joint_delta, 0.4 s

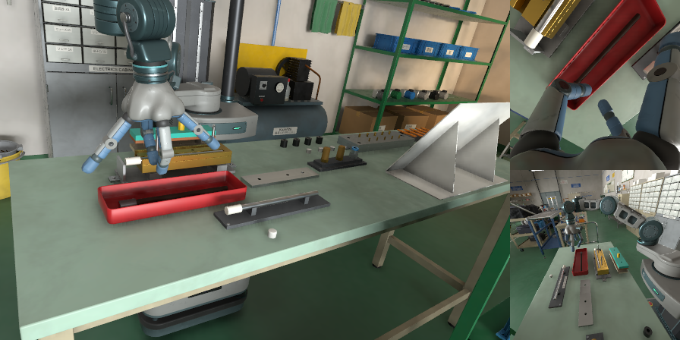R joints 73 -47 53 43 -54 84 24, 573 -296 115, 0 10 -100, 100 5 0, 23, tips 0 -21 157, 123 0 139, 0 21 157, -124 0 139. Torso joints 528. Base. Camera 1212 -486 404, -77 50 -40, 49 86 14

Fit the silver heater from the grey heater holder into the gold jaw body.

R397506491512562490535500t500500500i501500500r500500500 B500500500
